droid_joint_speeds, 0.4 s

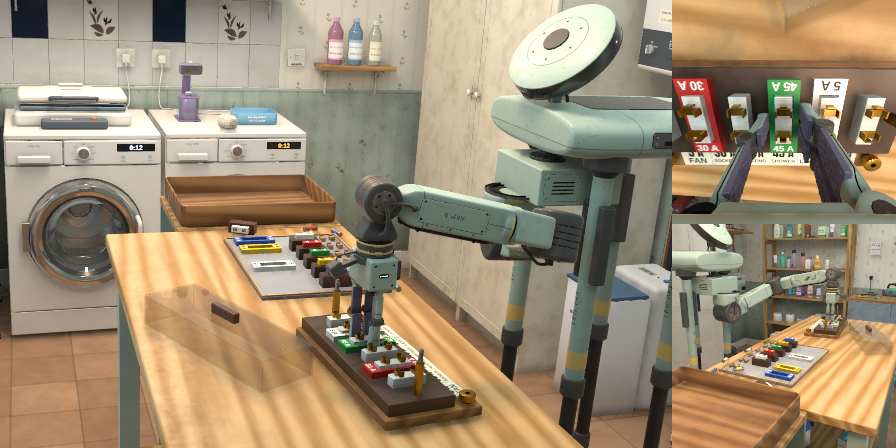R joints -80 107 81 80 75 102 -10, 675 342 68, 0 0 -100, 11 -99 0, 35. Torso joints 604. Base. Camera 1213 1740 708, -30 -91 -28, -95 30 6

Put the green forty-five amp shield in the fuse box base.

[0.00, 0.01, -0.01, 0.00, -0.01, 0.01, 0.00, 0.58, 0.000, 0.000, 0.000, 0.000]
